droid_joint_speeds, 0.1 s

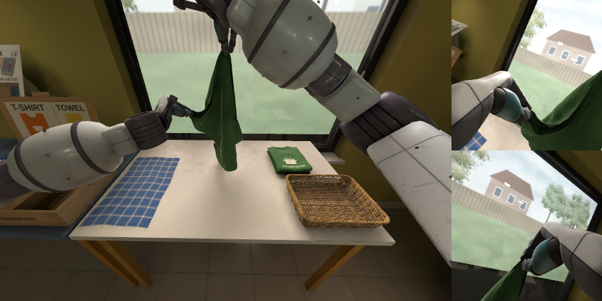R joints 119 20 -57 96 17 -96 69, 883 -4 575, 64 -1 -77, 73 -28 62, 0, tips 21 48 154, 30 64 155, 7 61 154. L joints 99 55 -68 122 8 -67 134, 828 156 358, 74 -52 -43, -66 -68 -31, 0, tips 19 -51 154, 25 -66 155, 6 -63 155. Torso joints 411. Base. Head 0 35. Camera 233 0 580, 82 0 -57, 0 -100 0

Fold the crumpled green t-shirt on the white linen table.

[-0.05, 0.12, 0.07, 0.18, 0.12, 0.02, -0.10, 1.00, 0.000, 0.000, 0.000, 0.000, 0.000, 0.000, 0.000, 0.000, 0.000, 0.10, 0.08, -0.02, 0.06, 0.14, 0.12, -0.26, 1.00, 0.000, 0.000, 0.000, 0.000, 0.000, 0.000, 0.000, 0.000, 0.000, 0.000, 0.000, 0.000, 0.00, 0.00, 0.00]
